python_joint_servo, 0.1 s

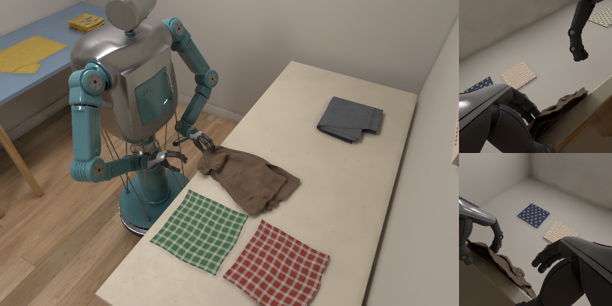R joints 32 40 -113 100 -94 -85 126, 313 -100 796, 81 36 -47, 43 19 88, 63, tips 15 8 124, 21 86 125, 4 86 125. L joints 30 26 -104 87 -88 -82 124, 373 37 785, 85 -29 -44, -42 14 -90, 45, tips 15 -16 124, 21 -76 125, 4 -76 125. Torso joints 309. Base. Camera 985 -851 1852, -35 62 -71, 87 50 0
right.servo_j([0.552, 0.695, -1.980, 1.745, -1.635, -1.492, 2.199])
right.gripper.move(0.063)
right.move_thumb(0.015, 0.008, 0.124)
right.move_index(0.021, 0.086, 0.125)
right.move_middle(0.004, 0.086, 0.125)
left.servo_j([0.524, 0.448, -1.807, 1.526, -1.539, -1.434, 2.163])
left.gripper.move(0.045)
left.move_thumb(0.015, -0.016, 0.124)
left.move_index(0.021, -0.076, 0.125)
left.move_middle(0.004, -0.076, 0.125)
torso.move(0.309)
base.move(0.000, 0.000, 0.000)

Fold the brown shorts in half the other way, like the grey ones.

right.gripper.move(0.062)
right.move_middle(0.004, 0.085, 0.125)
left.gripper.move(0.037)
left.move_thumb(0.015, -0.020, 0.124)
left.move_index(0.021, -0.071, 0.125)
left.move_middle(0.004, -0.071, 0.125)
